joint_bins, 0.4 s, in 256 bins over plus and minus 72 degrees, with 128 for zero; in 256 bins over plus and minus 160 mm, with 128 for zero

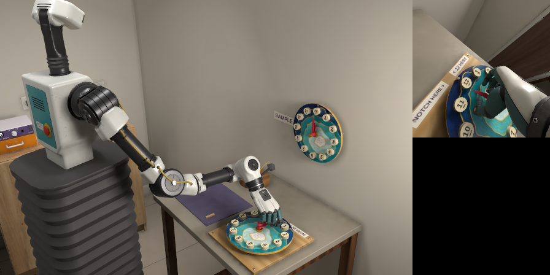R joints 18 27 64 -12 -86 93, 413 -557 847, 0 1 -100, -19 -98 -1, 18, tips 17 24 106, 17 70 108, 6 43 74, -10 40 65, -21 39 59. Torso joints 440. Base. Camera -584 -1231 1729, 65 64 -41, 69 -72 -4

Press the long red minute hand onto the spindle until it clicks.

128 128 128 128 128 128 21 128 129 128 128 126 128 128 128 128 128 128 128 128 128 128 128 128 128 128
